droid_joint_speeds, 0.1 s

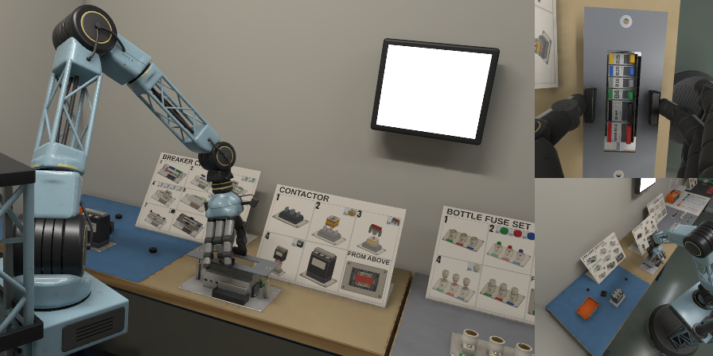R joints -56 29 -59 123 15 37 151, 599 -3 118, 9 -27 -96, -94 -34 1, 86, tips 0 -58 176, 30 95 176, 0 52 178, -30 103 173. Torso joints 489. Base. Camera -426 -976 680, 74 63 -23, 66 -74 11

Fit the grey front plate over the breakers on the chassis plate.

[0.08, 0.03, 0.09, 0.00, 0.03, -0.08, -0.09, 0.53, 0.000, 0.000, 0.000, 0.000, 0.000, 0.000, 0.000, 0.000, 0.000, 0.000, 0.000, 0.000, 0.000, 0.000, 0.000, 0.00]
